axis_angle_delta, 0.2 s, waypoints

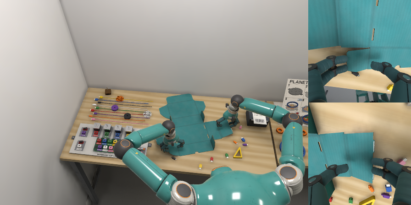R 550 -176 35, -1 13 -99, 1 -99 -13, 48, tips 0 -32 129, 12 33 132, -12 33 132. L 447 178 30, 0 -13 -99, 2 -99 13, 48, tips 0 32 130, 12 -33 132, -12 -33 131. Base. Camera -347 367 1406, 65 -7 -76, -15 -99 -3

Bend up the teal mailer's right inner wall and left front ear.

right position: -0.1 1.4 1.3; rotation: 0.87 0.45 0.18 0.5; gripper: 3.3; thumb: 0.0 -0.1 0.0; index: 0.0 -0.7 -0.3; middle: 0.0 -0.7 -0.3
left position: 0.1 -1.2 1.2; rotation: -0.90 -0.09 -0.43 0.5; gripper: 3.3; thumb: 0.0 0.0 0.0; index: 0.0 0.6 -0.2; middle: 0.0 0.7 -0.2
